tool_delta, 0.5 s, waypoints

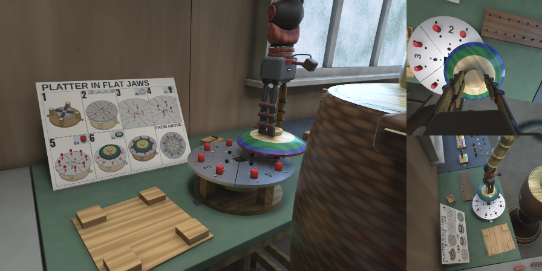R 197 203 714, 1 100 0, 69 -1 72, 51. Camera 1202, 1 32 95, 100 -3 0

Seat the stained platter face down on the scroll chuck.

R536413500501501500495
